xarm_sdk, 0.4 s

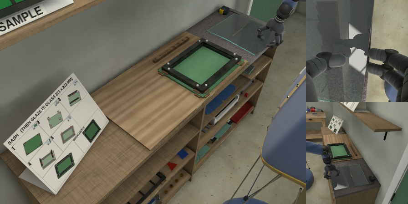R 406 -887 11, 19 -5 -98, -96 22 -19, 38, tips 0 -31 158, 15 29 160, -15 29 160. Base. Camera 163 823 1124, 37 -58 -73, -84 -54 0
arm.set_servo_cartesian([406.4, -886.8, 10.8, -169.0, -0.3, -103.1])
arm.set_gripper_position(210)
arm.move_thumb(0.0, -30.9, 158.4)
arm.move_index(15.2, 29.3, 160.2)
arm.move_middle(-15.2, 29.2, 160.4)
base.move(0.0, 0.0, 0.0)

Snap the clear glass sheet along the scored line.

arm.set_servo_cartesian([417.3, -889.6, 10.7, -169.0, -0.3, -103.1])
arm.set_gripper_position(213)
arm.move_thumb(0.0, -30.6, 158.2)
arm.move_index(15.2, 29.1, 159.7)
arm.move_middle(-15.2, 29.0, 159.9)
